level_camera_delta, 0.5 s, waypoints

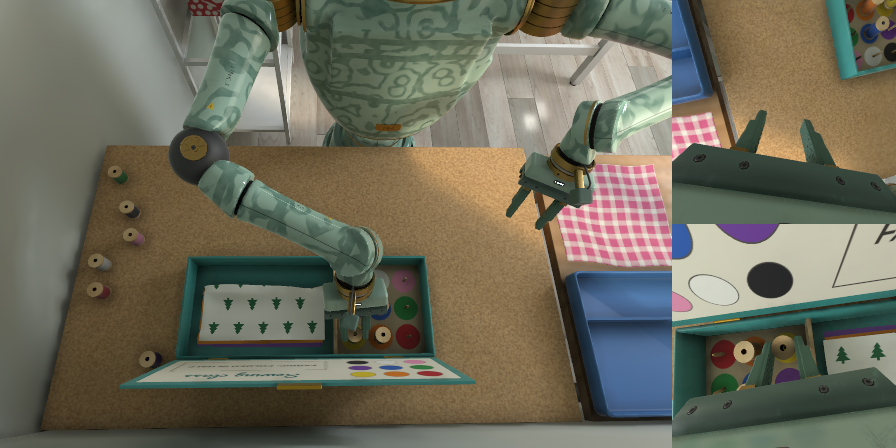R 59 791 88, 5 85 -53, -99 0 -11, 28. L 389 699 298, -17 93 -34, -91 -1 42, 48. Base. Camera 842, 3 93 37, 100 -3 0

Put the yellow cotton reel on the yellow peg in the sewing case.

R500511500500500500495 L499500500 B500500500
